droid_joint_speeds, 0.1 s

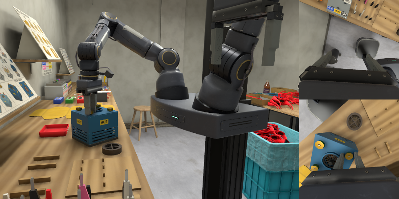R joints 18 50 44 103 -62 63 -77, 457 -113 142, 0 0 -100, 70 72 0, 31. L joints 4 -6 -25 102 -21 75 -24, 299 439 343, 0 0 -100, 0 -100 0, 110. Torso joints 582. Base. Camera 654 744 337, -46 -87 -17, -88 47 2

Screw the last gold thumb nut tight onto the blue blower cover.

[-0.01, 0.02, -0.01, -0.01, 0.00, 0.00, -0.08, 0.72, 0.00, 0.00, 0.00, 0.00, 0.00, 0.00, 0.00, 0.00, 0.000, 0.000, 0.000, 0.00]
